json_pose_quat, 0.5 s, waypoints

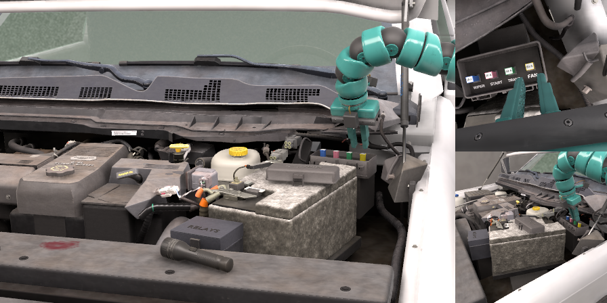R 736 -387 1176, -12 -38 -92, -95 30 0, 19. Camera 719 1493 1657, 18 -95 -26, -98 -18 -3
{"arm": {"position": [0.736, -0.387, 1.176], "rotation": [0.165, 0.577, -0.790, 0.120], "gripper": 0.019}}

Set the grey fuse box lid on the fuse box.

{"arm": {"position": [0.744, -0.366, 1.182], "rotation": [0.137, 0.681, -0.710, 0.119], "gripper": 0.060}}
